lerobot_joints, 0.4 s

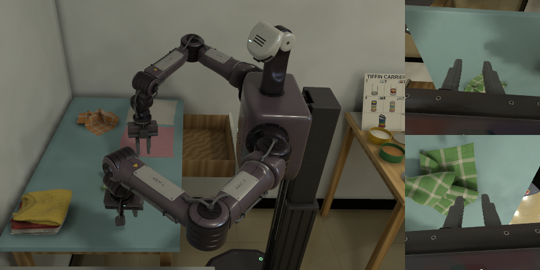R joints 106 38 -108 101 -72 14 49, 488 -129 982, 0 14 -99, -97 -26 -3, 28. L joints 91 58 -88 101 -78 15 45, 487 208 993, 0 -34 -94, 100 0 0, 33. Torso joints 747. Base. Camera 282 1024 1868, -2 -82 -57, -100 -1 4
{"right_j1.pos": 106.1, "right_j2.pos": 37.8, "right_j3.pos": -108.1, "right_j4.pos": 101.1, "right_j5.pos": -72.4, "right_j6.pos": 14.4, "right_j7.pos": 48.8, "right_grip.pos": 25, "left_j1.pos": 90.8, "left_j2.pos": 58.2, "left_j3.pos": -87.8, "left_j4.pos": 101.1, "left_j5.pos": -78.5, "left_j6.pos": 15.3, "left_j7.pos": 44.8, "left_grip.pos": 30, "t1.pos": 746.7, "forward.pos": 0.0, "left.pos": 0.0, "turn_left.pos": 0.0}

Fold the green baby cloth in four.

{"right_j1.pos": 105.5, "right_j2.pos": 37.2, "right_j3.pos": -110.1, "right_j4.pos": 99.6, "right_j5.pos": -72.2, "right_j6.pos": 12.4, "right_j7.pos": 59.9, "right_grip.pos": 25, "left_j1.pos": 97.4, "left_j2.pos": 45.6, "left_j3.pos": -99.0, "left_j4.pos": 98.7, "left_j5.pos": -73.6, "left_j6.pos": 12.5, "left_j7.pos": 58.4, "left_grip.pos": 27, "t1.pos": 747.5, "forward.pos": -0.1, "left.pos": 0.1, "turn_left.pos": 0.0}
